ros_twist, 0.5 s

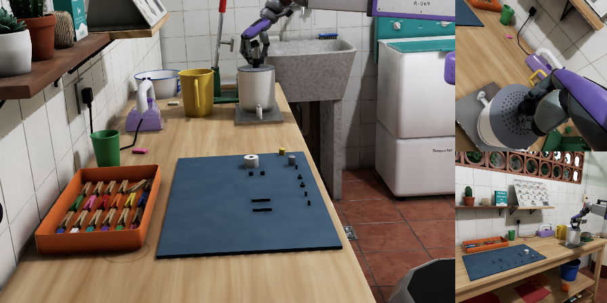R 487 -580 192, -1 1 -100, 97 -24 -1, 24, tips 15 25 122, 24 64 123, 6 64 123, -8 30 72, -17 31 63. Base. Camera 1528 1010 513, -47 -82 -32, -86 51 -6

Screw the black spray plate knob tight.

twist: {linear: {x: -0.002, y: -0.002, z: -0.001}, angular: {x: -0.01, y: 0.01, z: -2.14}}
gripper: {position: 0.009}
thumb: {thumb_x: 0.000, thumb_y: 0.000, thumb_z: 0.000}
index: {index_x: 0.000, index_y: 0.000, index_z: 0.000}
middle: {middle_x: 0.000, middle_y: 0.000, middle_z: 0.000}
ring: {ring_x: 0.001, ring_y: -0.002, ring_z: -0.013}
little: {little_x: -0.001, little_y: 0.001, little_z: -0.009}
cmd_vel: {linear: {x: 0.000, y: 0.000}, angular: {z: 0.000}}
